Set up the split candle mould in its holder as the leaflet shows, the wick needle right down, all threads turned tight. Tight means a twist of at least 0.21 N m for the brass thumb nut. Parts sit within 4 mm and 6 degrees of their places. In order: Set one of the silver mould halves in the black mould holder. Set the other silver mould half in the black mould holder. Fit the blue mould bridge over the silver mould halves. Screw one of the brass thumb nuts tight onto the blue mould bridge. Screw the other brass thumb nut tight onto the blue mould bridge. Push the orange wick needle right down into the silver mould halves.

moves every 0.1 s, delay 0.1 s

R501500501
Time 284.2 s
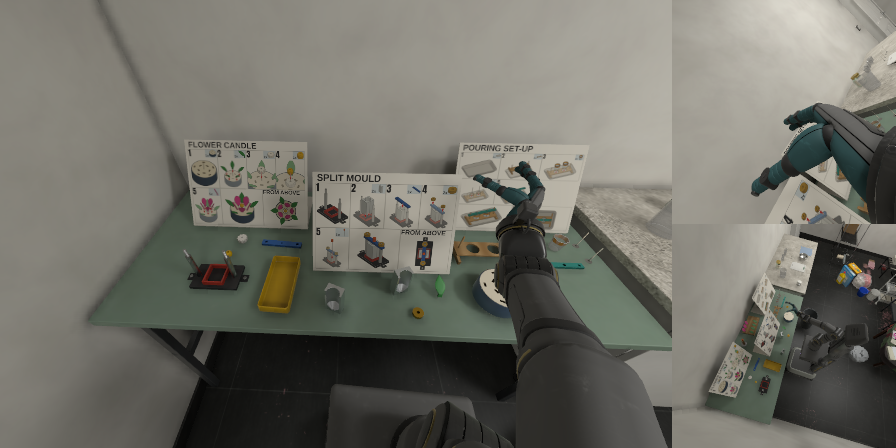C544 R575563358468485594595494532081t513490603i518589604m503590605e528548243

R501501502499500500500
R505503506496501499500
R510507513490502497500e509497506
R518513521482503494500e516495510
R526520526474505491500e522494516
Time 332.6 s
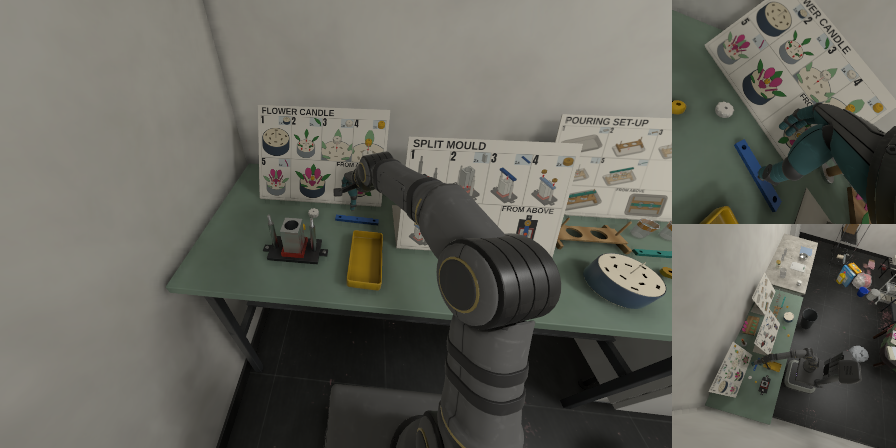C544 R506611397495599510485489598058t513504604i520575605m505575605e536554293

R513519508492521497500
R512519508494519497500
R509520506497515497500
R507520504499510498500
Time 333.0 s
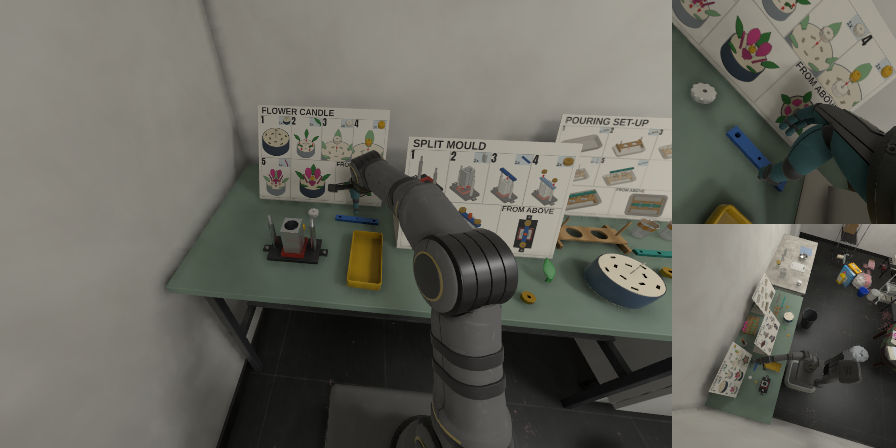C544 R511618399499600501509499600058t513504604i520575605m505575605e531558298

R504515502
R502507500500502500500
R501502500
hold
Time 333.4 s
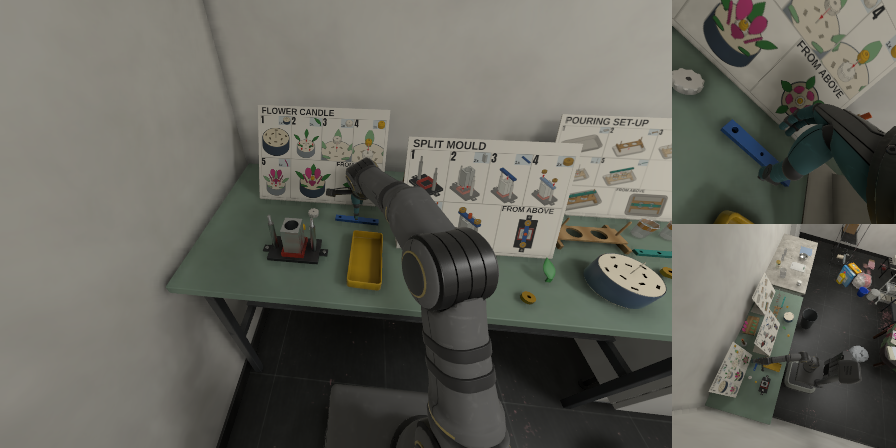C544 R512622400500600501515499599058t513504604i520575605m505575605e530559299

hold
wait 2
R501510499t500506500i500495500m500495500
R501520499
R501527499499500500500i500495500m500495500
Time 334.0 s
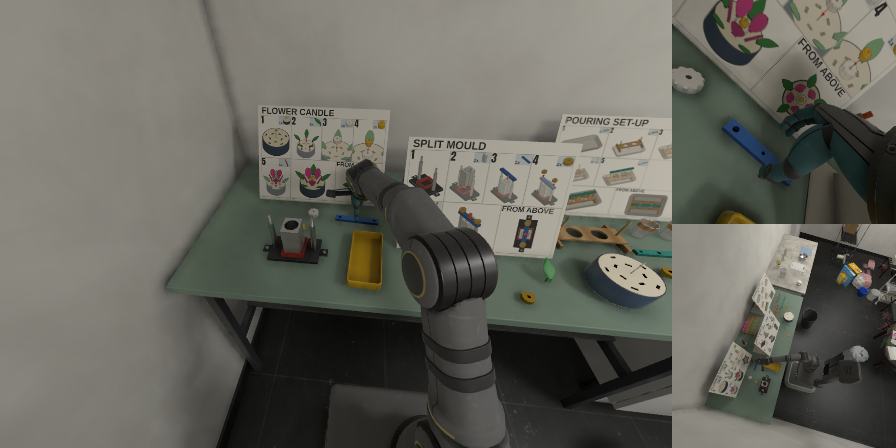C544 R512625400500600501515499599051t513507604i520571605m505571605e530560300

R501525499t500505500i500495500m500495500
R501516500t500505500i500495500m500495500
R501508500i500495500m500495500
Rt500504500i500495500m500495500
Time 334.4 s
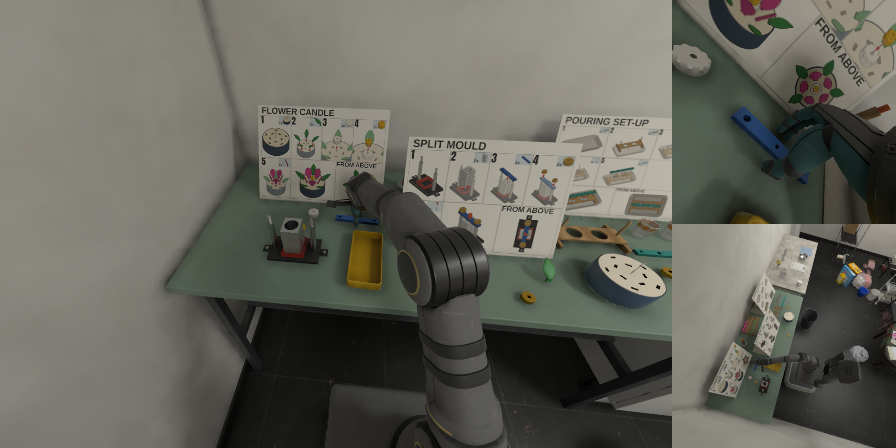C544 R512632400500600500515500599041t513513604i520566605m505566605e529561301

Rt500504500i500495500m500495500
Rt500504500i500495500m500495500
Rt500504500i500495500m500495500
Rt500504500i500495500m500495500
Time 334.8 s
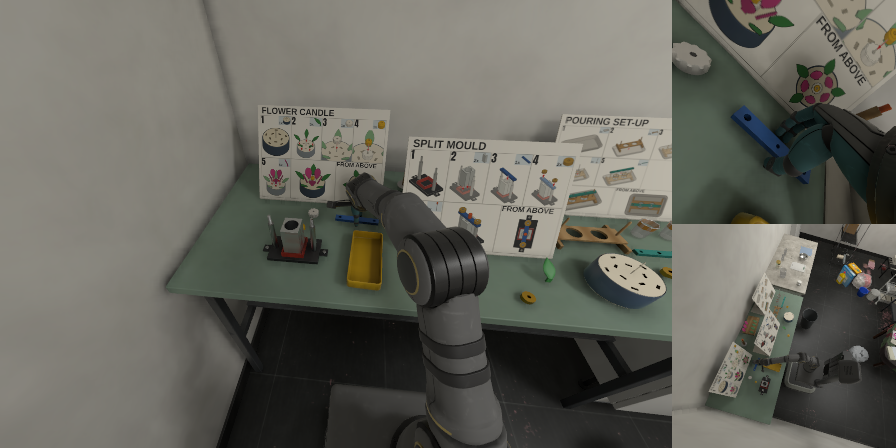C544 R512632400500600500515500599031t513517604i520560605m505560605e529561301

Rt500504500i500495500m500495500
Rt500504500i500495500m500495500
Rt500504500i500495500m500495500
Rt500504500i500495500m500495500
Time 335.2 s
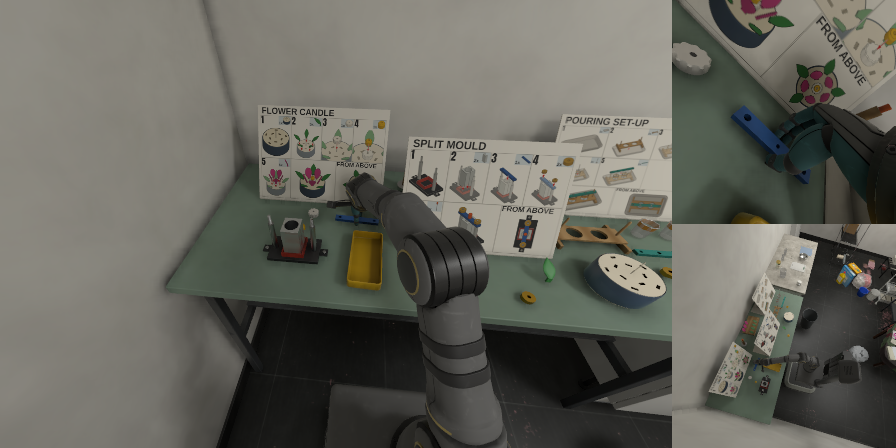C544 R512632400500600500515500599020t513521604i520554605m505554605e529561301

Rt500505500i500494500m500494500
Rt499500500i500496500m500499500
Rt500505499i499498499m500498499
Rt501511497i499496498m500496497
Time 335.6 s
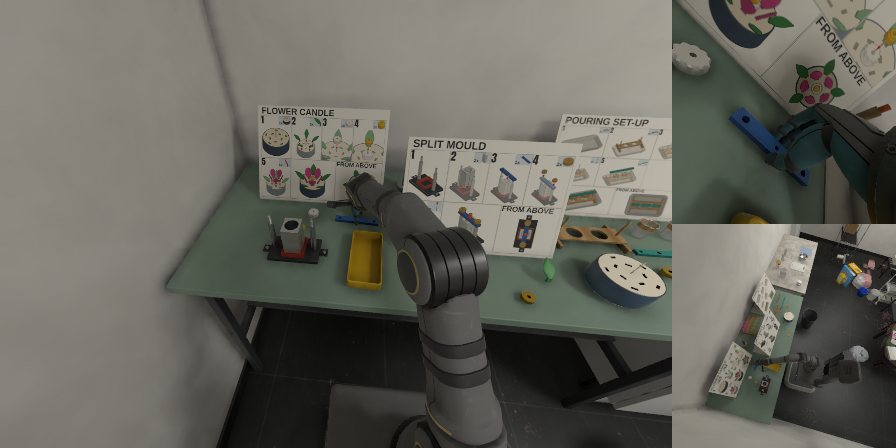C544 R512632400500600500515500599017t513521605i520551606m505552606e529561301

Rt502516496i499495498m500494497
hold
Ri499493498m499493498
Rt501514496
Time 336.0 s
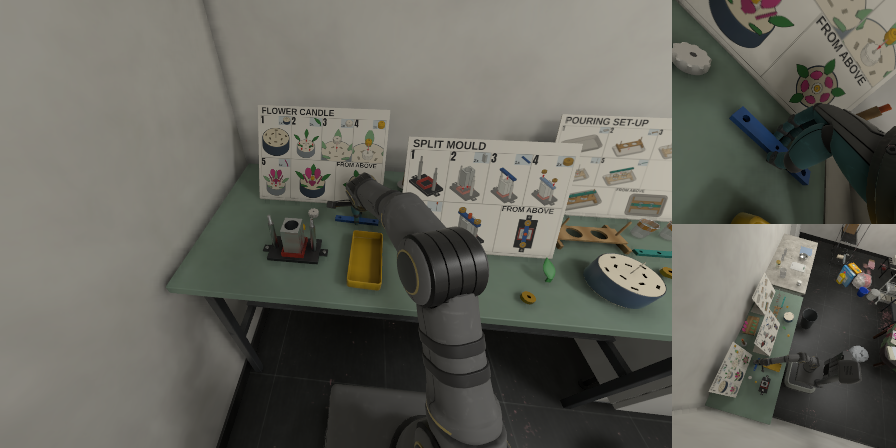C544 R512632400500600500515500599015t513523605i521551605m506551605e529561301

Rm499493497
hold
hold
R498487498501500500500
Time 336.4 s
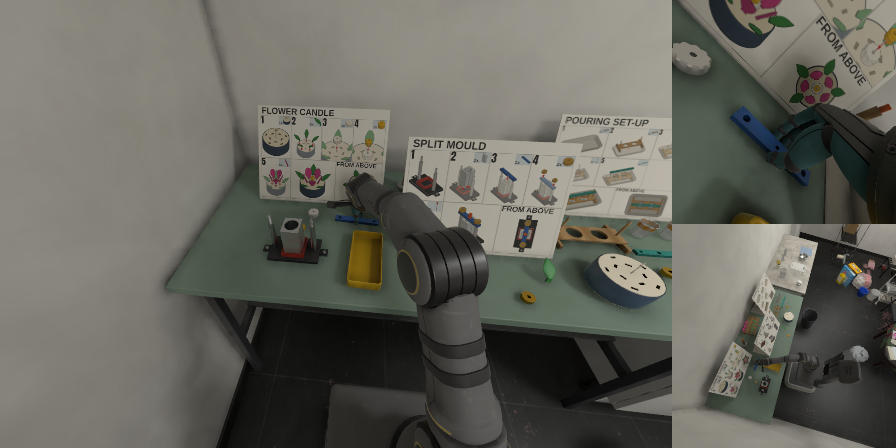C544 R512632400500600500515500599015t513523605i521551606m505551605e529561301

R495474496503499501500
R487461489508499502500
R480456483512499503500
R473452478516499504500
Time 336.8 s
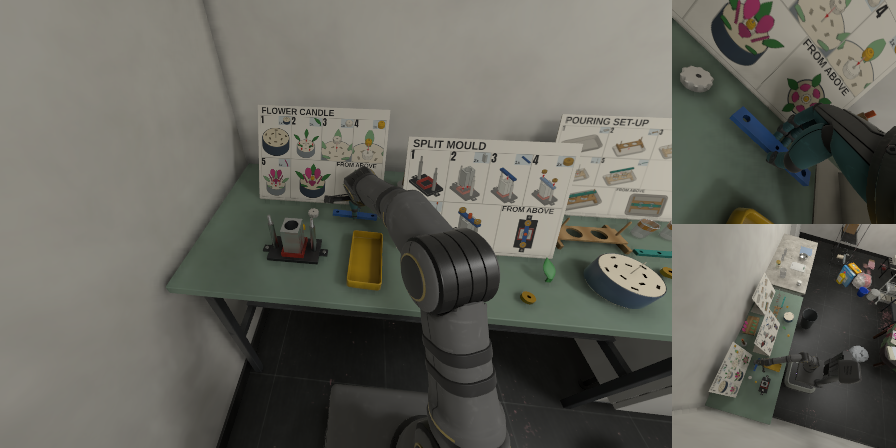C544 R508621397499600507515493599015t513523605i521551606m505551605e529556294

R470452476517498505500
R468455475516498506500
R466460474512498506500
R461469472503498504500
